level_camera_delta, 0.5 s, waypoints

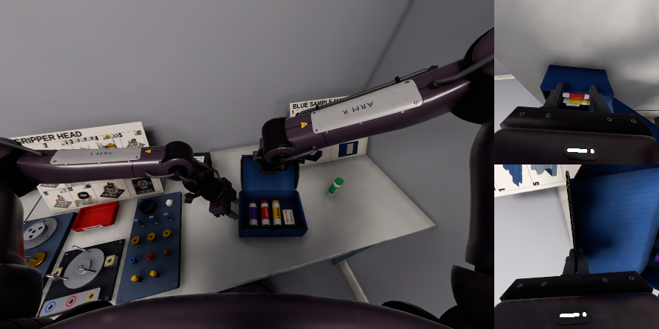R 62 438 427, -2 69 72, 1 72 -69, 2. L -39 542 263, 43 90 1, -2 0 100, 50. Base. Head 0 49. Camera 625, 0 75 66, 100 0 0

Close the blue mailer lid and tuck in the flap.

R501460467466500499540 L499507499500500502501 B500500500 E500500
